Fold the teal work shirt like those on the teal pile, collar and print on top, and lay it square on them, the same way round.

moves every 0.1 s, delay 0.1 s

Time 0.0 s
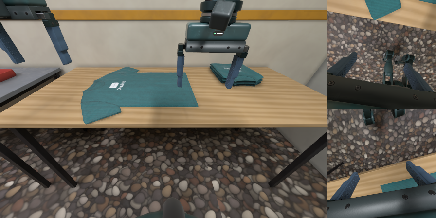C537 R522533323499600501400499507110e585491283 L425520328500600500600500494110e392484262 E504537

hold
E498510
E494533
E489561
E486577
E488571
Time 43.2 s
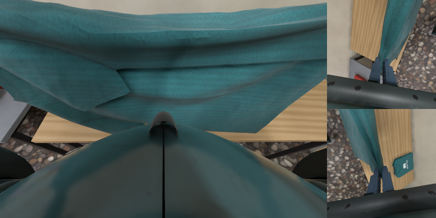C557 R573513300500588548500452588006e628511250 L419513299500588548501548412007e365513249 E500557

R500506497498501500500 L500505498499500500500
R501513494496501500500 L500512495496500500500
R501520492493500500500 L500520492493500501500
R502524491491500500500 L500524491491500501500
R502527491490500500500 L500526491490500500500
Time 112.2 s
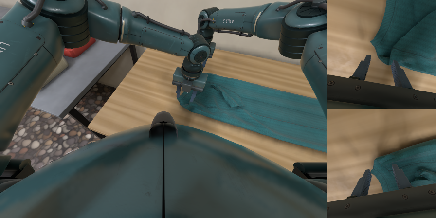C557 R538604382500600500594500465050e567528316 L520604333500600500594500465049e452522315 E500557

hold
R501501500500502500500 L501502499500498499500
R501503499500505499500 L503503499500495499500
R501505498500509498500 L504505499500491499500
R501507498499511498497 L505507498499489498500
R501509498499511498500 L505509498499489497500
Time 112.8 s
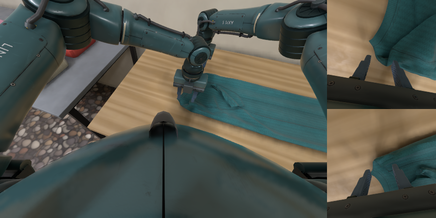C557 R538605381502600500590499457050e567528316 L521605333501600500597499474049e453522315 E500557

R501510498499511497500 L504510499499489498500
R502510499500509498500 L503510499499491498500
R502511500500506499500 L502511499499494499500
R501512500500503499500 L501512499500497499500
R500511500 L501511500
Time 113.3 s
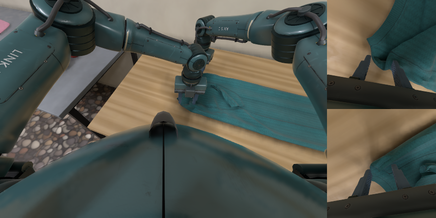C557 R539611381504600498582495444047e565531316 L523611332505600498599495489049e453526316 E500557

R500508500 L500508500
R500506500 L500506500
R500504500 L500504500
hold
hold
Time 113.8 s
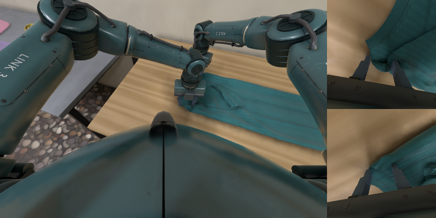C557 R539614381505600498582495443047e564534317 L523614332505600499599495490049e453529316 E500557

L500500500500500500497
hold
R500501500 L500501500
R500503500 L500503500
R500504500 L500504500
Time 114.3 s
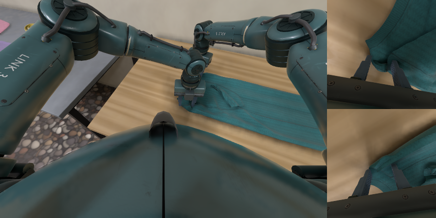C557 R539614381505600498582495443047e564534317 L523615332505600499599495490046e453529316 E500557

R500504500 L500504500
R501504500 L500504500
R501504500 L500504499
R500504500 L501505500
R500504500 L501505500
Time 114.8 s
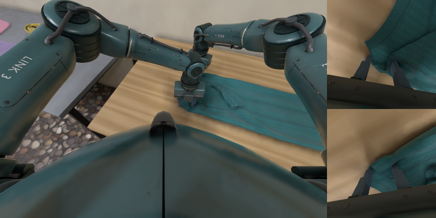C557 R539616381505600498582495443047e563535317 L523617332505600499599494490046e454530316 E500557

R500505500
hold
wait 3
R501504499500500500495 L500504500500500501496
L501504499
R502504498500500500493 L502504500500500501495
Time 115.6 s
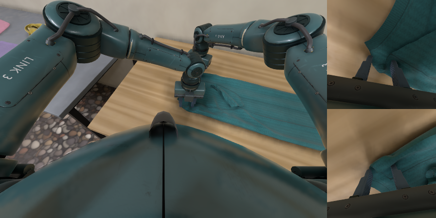C557 R539616381505600499582495443042e564535317 L524617333505600499599494490042e454530316 E500557

R503504498 L502504500
R503504498499500500495 L502504500499500501494
R503504498 L503503499
R503504498500500500494 L502504500500500501495
R504504497500500500500 L503504500
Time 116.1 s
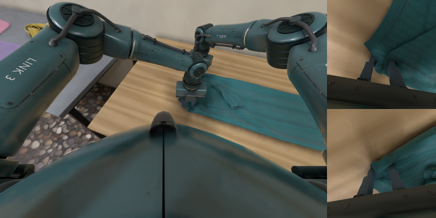C557 R540616380505600498582495443029e565535317 L525616332505600498599495490028e456531316 E500557

R503505498500500500495 L502504500500500500495
R503505498 L503503499
R503504498499500500494 L502504500500500501494
R504504498 L503504500
R503505498500500500491 L503504500500500501491
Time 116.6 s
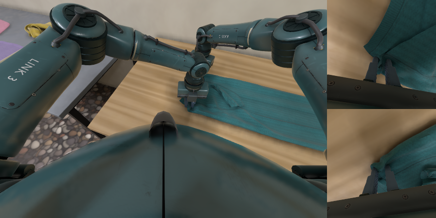C557 R542616379505600498582495443018e567534317 L526616332505600499599495489017e457531315 E500557

R504505497500500500491 L504504499500500500492
R504505496500500501495 L504504499500500500495
R504504497 L504504499499500500495
hold
R501505499
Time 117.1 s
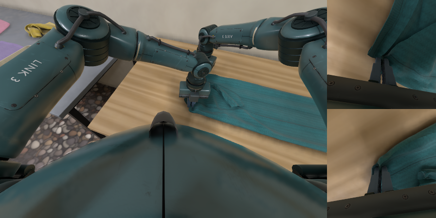C557 R543616378504600499582496443004e570533316 L528616332505600499599495490005e458532315 E500557

L501503500
R501505499499500499490
hold
hold
hold
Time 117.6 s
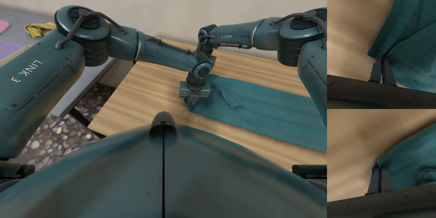C557 R543616378505600499582495443004e569533316 L528616332505600498599495490005e458532315 E500557

hold
R503500499 L502498499
R505494498499499499500 L504493498
R508487497499499498500e511495497 L506486498499501499500
R509481497499499497500 L508480497499502497500
R511480497500498496500 L510479496499502496500
R512480496500497495500 L512480495498502495500
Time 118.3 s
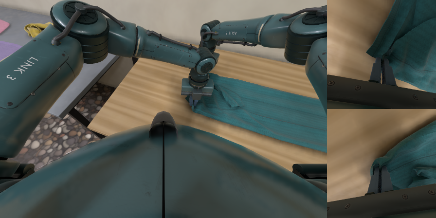C557 R546611377507600498583492444004e572530315 L530611331507600497599493488005e458529315 E500557

R514481496501497494500 L514481495498502495500
R514481495501497494500 L514481494499502495500
R515482495501497494500 L515482494499503495500
R515482495501497495500 L514482494499503496500
R515482495501497495500e514491494 L514482494499502496500e506492498
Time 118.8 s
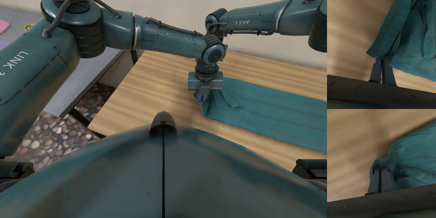C557 R553601375517598500585485449004e577522313 L537601328515599495597484484005e458527315 E500557

R515482495502497495500e514492494 L515482494499502496500
R515482495502497495500 L515483494499503496500
R515482495501497495500 L515483494499503497500
R515482495501497495500 L515482494499502496500
R515483495502497495500 L516483494499502496500
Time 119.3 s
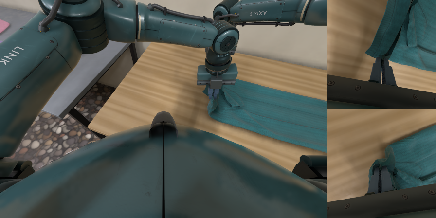C557 R561592372526597504586479453004e584516309 L545591325521597492595477480005e461523313 E500557

R515483495502497495500 L516483495499502496500
R515483494501496495500e513493491 L515483495500503497500
R516483494501496496500e516497491 L515483495500503497500
R516483495501496496500e515496490 L515483494500503497500
R515483495501497496500 L515483494500502497500
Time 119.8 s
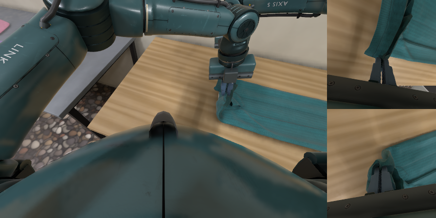C557 R568583369533594509587473458004e591511304 L553582322527596490593472477005e465521312 E500557

R514483494501497496500 L515483494500502497500
R515482494502496496500 L516483494500503497500
R516483495502496496500 L516483495500503498500
R514485495501497496500 L514485495500503498500
R512488496500498497500 L512488496500502498500e509492494
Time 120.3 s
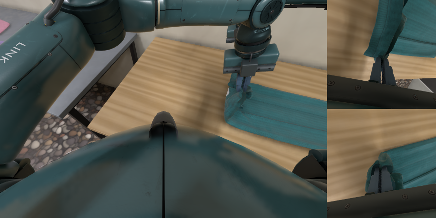C557 R576574366539591514587469462004e597507299 L561574319531595489590467472005e470519309 E500557

R508491497500498498500 L509491496500501498500e506494496
R506493498501498498500 L506493498
L503496498500501499500
R501499500
R500500500
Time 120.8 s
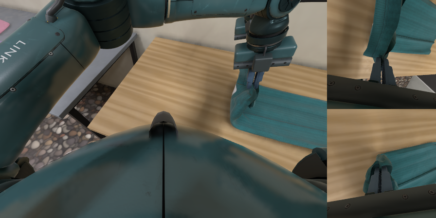C557 R580569365542589516587466465004e600505296 L565569318533594488589465470005e473517308 E500557

hold
hold
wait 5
B500499500
B499498500
B499497500
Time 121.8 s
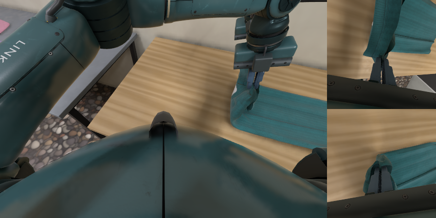C557 R580569365542589516587466465004e600505296 L565569318533594488589465470005e473517308 E500557

B499497500
B498496500
B498495500
B497493500
B497492500
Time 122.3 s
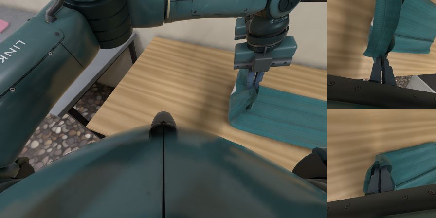C557 R580569365542589516587466465004e600505296 L565569318533594488589465470005e474517308 E500557

B497492500
B497491500
B496490500
B496489500
B496488500
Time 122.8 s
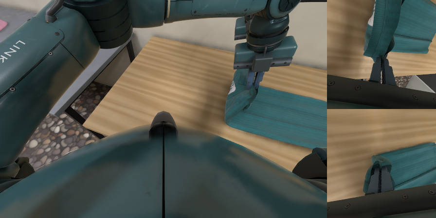C557 R580569365542589516587466465004e600505295 L565569317533594488589465470005e474517307 E500557

B495488500
B495487500
B495486500
B495485500
B494485501
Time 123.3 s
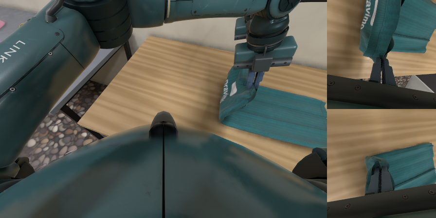C557 R581569365542589516587466465004e600505296 L565569318533594488589465470005e473517308 E500557

L500500500 B494485501
B494485500
B494484500
B494484500
B493483500
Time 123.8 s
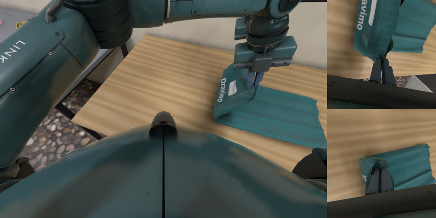C557 R580569365542589516587466465004e601505295 L565569318533594488589465470005e474517307 E500557

B493483500
B494483500
B494483500
B494483500
B493484500
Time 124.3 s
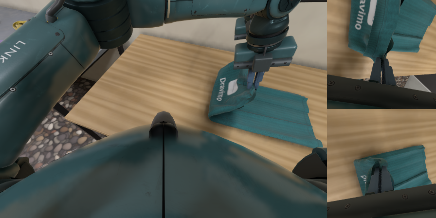C557 R580569365542589516587466465004e600505296 L565569318533594488589465470005e473517308 E500557

B494484500
B494484500
B494484501
B494484500
B494485500
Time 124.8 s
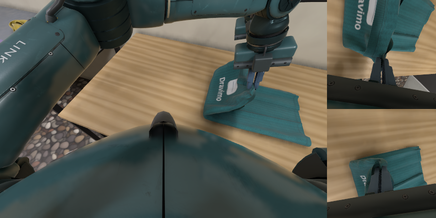C557 R580570365542589516587466465004e600505296 L565569318533594488589465470005e473517307 E500557

B494485500
B494486500
B495486500
B495487500
B496488501
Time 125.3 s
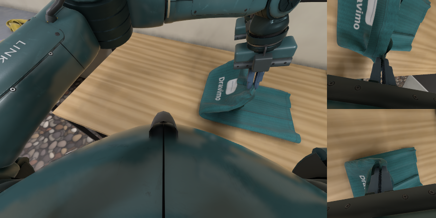C557 R580569365542589516587466465004e600505296 L565569318533594488589465470005e473517308 E500557

B496489500
B496489500
B496490500
B496491500
B497492500
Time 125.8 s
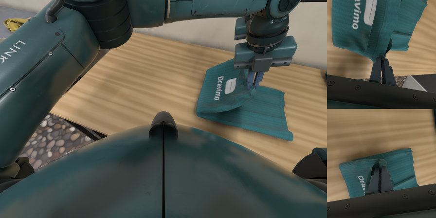C557 R580569365542589516587466465004e600505296 L565569318533594488589465470005e473517308 E500557

B497492500
B498493500
B498495500
B498496500
B498497500
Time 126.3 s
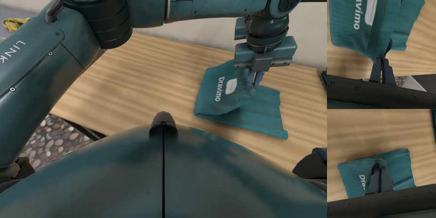C557 R580569365542589516587466465004e600505296 L565569318533594488589465470005e473517307 E500557

B499497500
hold
hold
hold
hold
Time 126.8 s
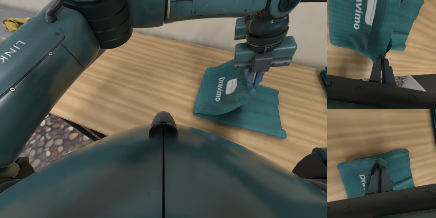C557 R580569365542589516587466465004e600505296 L565569318533594488589465470005e473517308 E500557

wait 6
R499500500 L499500500 B500499500
R498500501 L498500501 B499498500
R497500501 L497500501 B499497500
R496500501 L496500501 B499496500
R495500502 L495500502 B499495500
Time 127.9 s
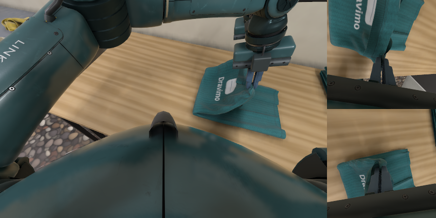C557 R580569365542589516587466465004e599505296 L564569318533594488589465470005e472517308 E500557

R494500503 L494500503 B498494500
R493500503 L493500502 B497494500
R492500502 L492500502 B497493500
R491500503 L491500503 B497491500
R490500504 L490500504 B497490499
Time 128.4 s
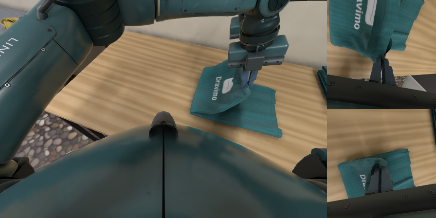C557 R576569366542589516587466465004e597505298 L560569319533594488589465470005e469517310 E500557

R490500504 L490500504 B496489499
R489499504 L489500504 B496489500
R487499504 L488500504 B496488500
R486500505 L487500505 B496488500
R486501505 L486500505 B495487499
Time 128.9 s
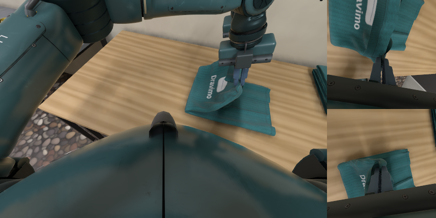C557 R571569368542589516587466465004e592505301 L555569321533594488589465470005e463517312 E500557

R486500505 L486499505 B495486500
R486499506 L485499505 B495485500
R485500506 L485500505e486497503 B495485500
R484501506 L484501506e485495502 B495485499
R483500505 L484500505e485497502 B494484499
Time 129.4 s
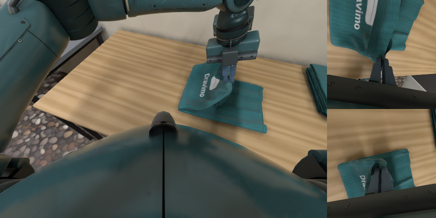C557 R562570371542589516587466465004e585506305 L547569324533594488589465470005e455516313 E500557

R483499506 L483499506 B494484500
R483499506 L483499506 B494484500
R483500506 L482500506 B494483500
R483501507 L483501506 B494483499
R483500507500499500500 L484500506 B494483499
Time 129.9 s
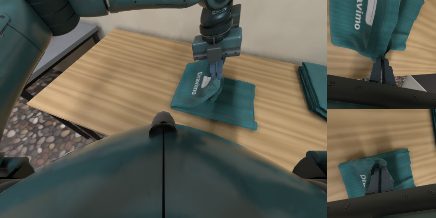C557 R553569374542589516587465465004e578507309 L538569327533594488589465470005e447516315 E500557

R482499506 L483500506 B494483499
R482500506 L482500506 B494483500
R483500506 L483500506 B494483500
R483500506 L483500506499499500500 B495483500
R483500506 L483500506 B495483500
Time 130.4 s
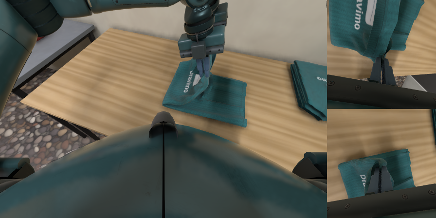C557 R545569377541590516587466466004e570508312 L530569330533594488589465470005e439517315 E500557

R483500506 L483500506500500500500 B494484500
R483500506 L484500505e487498499 B494484499
R484499506 L484499505e486496498 B494485499
R485500506 L485499506 B495485499
R485501506 L485500505 B495486500
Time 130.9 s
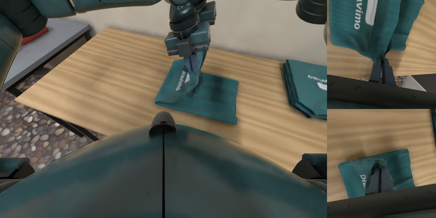C557 R536569381542590516587466466004e560511314 L521569333533594489589465471005e432517315 E500557

R485500505 L485500505 B495486500
R486500505 L486500505 B495486500
R487499504 L487500504 B496487500
R488500504 L488500504 B496488500
R488500504 L488500504 B496489499
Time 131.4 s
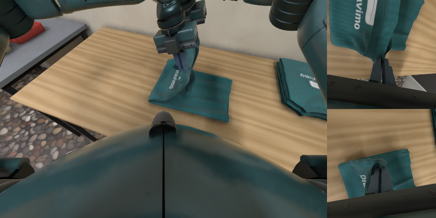C557 R529569383542590516587466466004e551514315 L514569336533594488589465470005e425517314 E500557

R489500504 L489500504 B496489499
R490500504 L491500503 B497490500
R491500504 L492500503 B497491500
R491500503 L492500503 B497492500
R493500502 L492500503 B497493500
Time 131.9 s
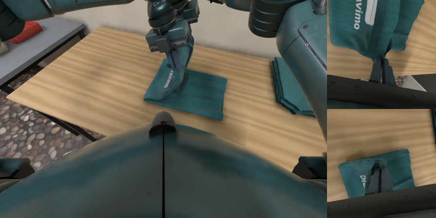C557 R523570385542590516587466466004e542517314 L508569338533594488589465471005e421518313 E500557

R494500502 L494500502 B498494500
R495500502 L495500502 B498495500
R495500502 L496500501 B499496500
L496500501 B499497500
R498500501
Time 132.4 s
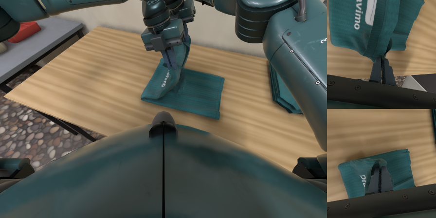C557 R520570386542590516587466466004e538519314 L505569339533594488589465470005e419519313 E500557

B499499500
hold
hold
hold
hold
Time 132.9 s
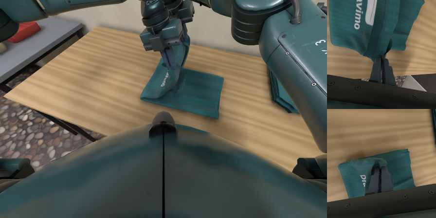C557 R520570386542590516587466466004e537519314 L505569339533594488589465471005e418519313 E500557

R500500500
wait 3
R504502499499500501500 L503502499
R508505497499499502500 L508505497501501501500
R513508496498499503500 L512509496501502502500
R516510495498499503500 L515511495502502503500
R516512495498499504500 L516512494502502503500
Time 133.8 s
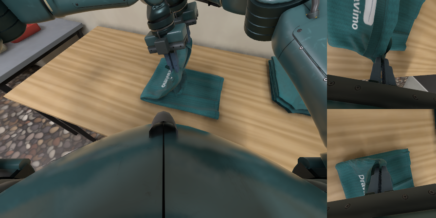C557 R523572385539591515589468467004e543518315 L508572338531594489589467469005e421519313 E500557

R516512495498499504500 L516512494502503503500
R517512495497499504500 L515512494501503503500
R516512495497499503500 L515513495501502502500
R516512494497498503500 L515513495502502502500
R516512494498498504500 L515513494502503503500
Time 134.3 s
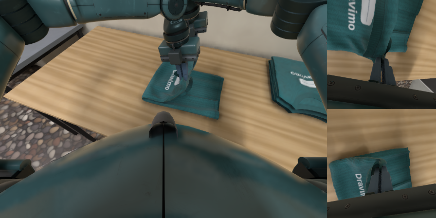C557 R532578383532594512591472470004e556518316 L516578335526596490589473464005e430520315 E500557

R516513495498499504500 L515512494502503503500
R515513495497499504500 L515513494501502503500e520501501
R514513495497499504500 L514513495501502502500e518499500
R515513495497499504500 L515513495502502502500e518502500
R515513495497499504500 L515513494502502502500
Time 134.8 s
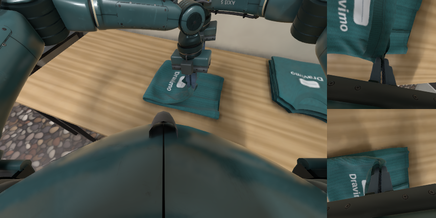C557 R541586380525597508594478474003e569520315 L525586332520598493589479459005e442522316 E500557

R515514495497498504500 L514514494502502503500
R514514495497498504500 L514514495501502503500
R514514495497499504500 L514514495501502503500
R514513495498499504500 L514514494501502502500
R514514495498499504500 L514514494502502502500
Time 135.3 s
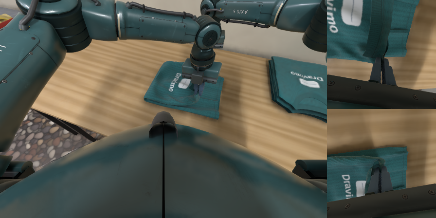C557 R547592377518598503596483477003e576523313 L532592329515599494588484456005e450524316 E500557

R514514495498499504500 L514514495502502503500
R514515495498499504500 L514514496502502503500
R514515495498498504500 L514514495501502503500
R514514495498498505500 L513514495501502503500
R512512495498499504500 L511512495501501503500
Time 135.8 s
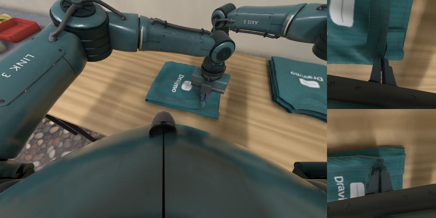C557 R555600375511599500597489480003e583527311 L539600326510599496588490453005e460528314 E500557

R510511496499500503500 L510511496502501503500
R507508497499499502500 L508508497
R505505498499499502500 L506506498501501501500
R503503499
hold
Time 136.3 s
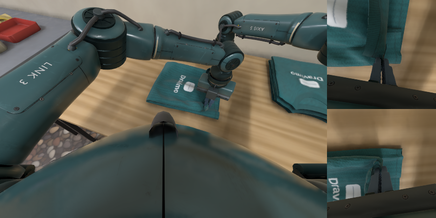C557 R559604373506600498598494482003e588530309 L543604325506600498587494451005e468531312 E500557

hold
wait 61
R499500501 L499500500
R498500501 L498500501 B499498500
R496500501 L496500502e497497501 B499496500
R494500502 L495500501e496495501 B498494500
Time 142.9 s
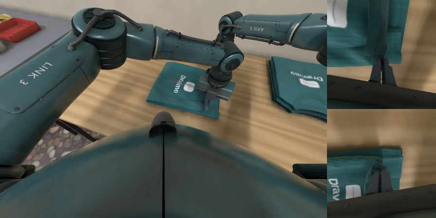C557 R559604373506600498598494482003e588530309 L543604325506600498587494451005e468531312 E500557

R492500503e492499504 L493500502 B498493500
R491500503 L491500503 B497491500
R490498504 L489499504499500500500 B497489500
R489502503 L488502503 B496488500
R487500504 L488500504 B496487501
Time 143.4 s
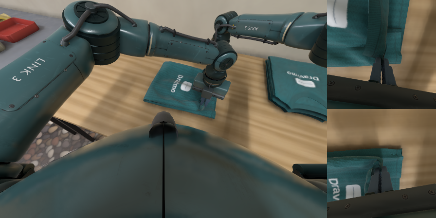C557 R554605375506600498598494482003e584531311 L538605327506600498587494451005e464529313 E500557

R486500504 L486500504 B495486501
R485499505 L485500505 B495485500
R485500505 L485500505 B495485500
R485500506 L485500505 B495485500
R484500506 L484500505 B495484501
